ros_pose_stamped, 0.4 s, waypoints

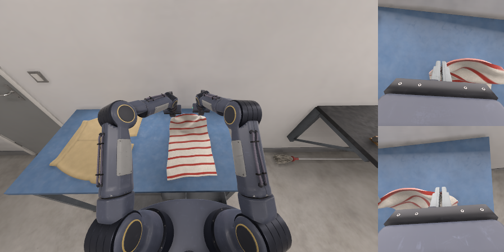R 716 -85 345, 43 0 -90, 0 -100 0, 4. L 707 99 340, 43 0 -90, 0 -100 0, 3. Base. Camera 54 -1 960, 66 -1 -75, -1 -100 0
right_pose: {position: {x: 0.7156, y: -0.0845, z: 0.3448}, orientation: {x: 0.975, y: 0.001, z: 0.223, w: 0.000}}
right_gripper: {position: 0.0044}
left_pose: {position: {x: 0.7069, y: 0.0992, z: 0.3400}, orientation: {x: -0.975, y: -0.001, z: -0.222, w: 0.000}}
left_gripper: {position: 0.0030}
base: {forward: 0.0000, left: 0.0000, turn_left: 0.000}

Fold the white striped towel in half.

right_pose: {position: {x: 0.7041, y: -0.0857, z: 0.3557}, orientation: {x: 0.978, y: 0.001, z: 0.209, w: 0.000}}
right_gripper: {position: 0.0000}
left_pose: {position: {x: 0.6910, y: 0.0983, z: 0.3557}, orientation: {x: -0.978, y: -0.001, z: -0.208, w: 0.001}}
left_gripper: {position: 0.0013}
base: {forward: 0.0001, left: 0.0000, turn_left: 0.000}
